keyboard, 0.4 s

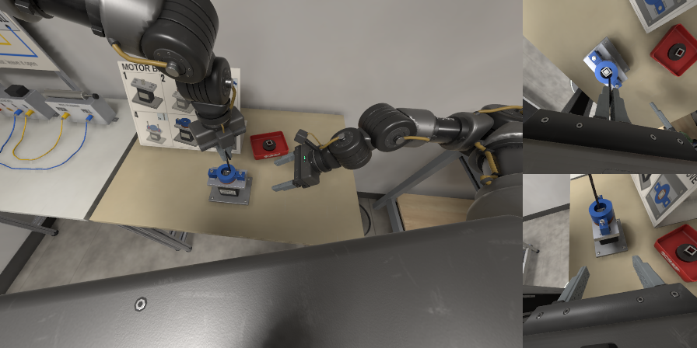R 49 474 282, -73 68 8, 11 0 99, 78. L -94 394 297, 0 100 0, 85 0 53, 5. Base. Head -8 59. Camera 1466, 0 86 51, 100 0 0

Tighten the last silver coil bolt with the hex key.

L> d22 f2 s3 q45 x5
